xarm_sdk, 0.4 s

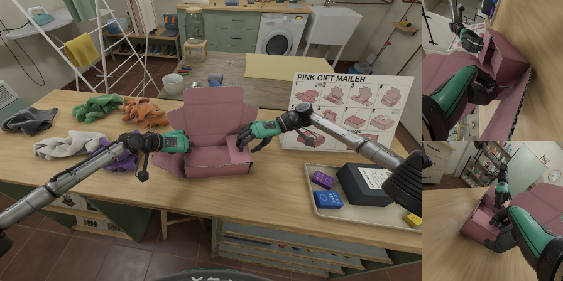R 513 -135 69, -2 39 -92, -10 92 39, 40, tips 15 21 124, 21 75 125, 4 77 126, -13 74 122, -28 75 109. L 526 102 50, 55 -11 -83, -3 99 -15, 0, tips 13 -40 124, 24 -53 125, 3 -55 126, -10 -43 56, -22 -42 51. Base. Head 0 46. Camera 90 1 572, 68 0 -73, 0 -100 0
right.set_servo_cartesian([513.4, -135.3, 68.9, 157.0, 1.0, -174.2])
right.set_gripper_position(357)
right.move_thumb(14.5, 20.6, 123.9)
right.move_index(20.9, 74.7, 125.4)
right.move_middle(3.7, 77.1, 125.8)
right.move_ring(-12.5, 74.0, 122.0)
right.move_little(-27.6, 75.4, 109.2)
left.set_servo_cartesian([526.0, 101.8, 49.7, -169.9, 32.6, -172.5])
left.set_gripper_position(0)
left.move_thumb(12.7, -39.6, 124.1)
left.move_index(23.8, -53.3, 125.1)
left.move_middle(3.1, -54.8, 125.9)
left.move_ring(-9.8, -43.5, 55.6)
left.move_little(-22.0, -42.0, 50.5)
base.move(0.0, 0.0, 0.0)
head.move(0.0, 45.7)

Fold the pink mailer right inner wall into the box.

right.set_servo_cartesian([513.6, -139.5, 62.5, 157.9, 0.7, -174.3])
right.set_gripper_position(198)
right.move_thumb(14.6, 20.3, 124.0)
right.move_index(20.9, 70.0, 125.4)
right.move_middle(4.7, 65.4, 123.9)
right.move_ring(-12.5, 74.1, 122.0)
right.move_little(-27.6, 75.6, 109.1)
left.set_servo_cartesian([527.9, 102.2, 46.6, -170.2, 32.3, -172.6])
left.set_gripper_position(110)
left.move_thumb(13.4, -30.5, 124.2)
left.move_index(23.5, -62.6, 125.1)
left.move_middle(3.1, -63.1, 125.9)
left.move_ring(-9.8, -41.5, 57.6)
left.move_little(-22.0, -41.0, 52.5)
base.move(0.0, 0.1, 0.0)
head.move(0.2, 45.7)
